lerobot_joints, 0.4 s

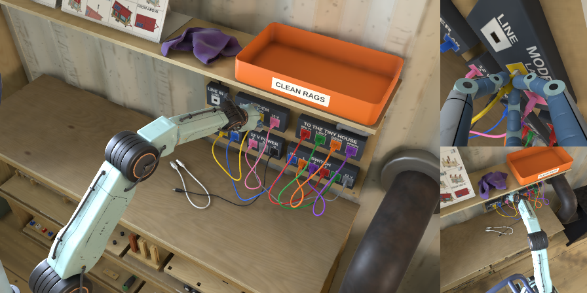R joints 12 34 68 31 22 25, 776 -124 290, 79 1 -62, 31 -87 38, 9, tips 0 -15 147, 6 4 144, -12 8 147. Torso joints 283. Base. Camera -287 -632 1298, 61 38 -70, 52 -85 0
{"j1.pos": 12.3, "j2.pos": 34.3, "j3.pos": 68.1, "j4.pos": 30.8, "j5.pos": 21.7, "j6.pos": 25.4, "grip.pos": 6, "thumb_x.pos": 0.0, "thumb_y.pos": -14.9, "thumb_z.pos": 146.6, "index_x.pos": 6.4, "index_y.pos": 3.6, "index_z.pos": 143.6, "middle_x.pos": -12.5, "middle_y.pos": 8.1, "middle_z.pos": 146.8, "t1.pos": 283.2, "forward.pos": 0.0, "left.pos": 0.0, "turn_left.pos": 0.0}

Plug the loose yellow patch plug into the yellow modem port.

{"j1.pos": 12.2, "j2.pos": 35.1, "j3.pos": 66.7, "j4.pos": 30.0, "j5.pos": 22.1, "j6.pos": 26.3, "grip.pos": 0, "thumb_x.pos": 0.0, "thumb_y.pos": -7.4, "thumb_z.pos": 142.5, "index_x.pos": 3.0, "index_y.pos": 1.6, "index_z.pos": 141.6, "middle_x.pos": -5.0, "middle_y.pos": -0.7, "middle_z.pos": 141.7, "t1.pos": 283.2, "forward.pos": 0.0, "left.pos": 0.0, "turn_left.pos": 0.0}
